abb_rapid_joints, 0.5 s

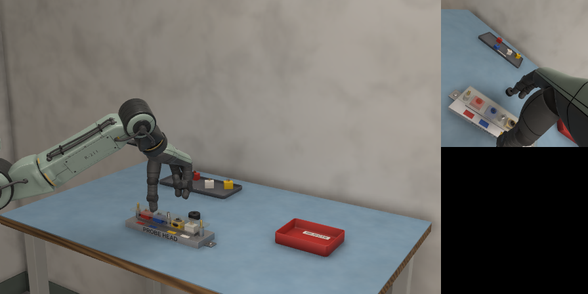R joints 63 2 117 25 -91 -38, 374 -351 94, 0 0 -100, 95 -31 0, 92, tips 19 0 149, 31 112 150, 8 112 150, -14 48 79. Torso joints 681. Camera -851 -826 592, 93 26 -27, 27 -96 0
MoveAbsJ [62.7,2.4,116.6,24.9,-90.5,-37.9], vmax, fine, tool0;
g_MoveTo 92.4;
Set_thumb [19.1,0.3,148.7];
Set_index [30.7,111.7,150.3];
Set_middle [8.1,111.8,150.3];
Set_ring [-13.6,48.1,79.2];
Set_torso [681.4];

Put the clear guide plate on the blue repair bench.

MoveAbsJ [62.7,1.4,114.2,24.9,-87.6,-39.3], vmax, fine, tool0;
g_MoveTo 79.8;
Set_thumb [19.1,8.4,148.7];
Set_index [30.7,104.7,150.3];
Set_middle [8.1,103.8,150.3];
Set_ring [-13.6,48.1,79.3];
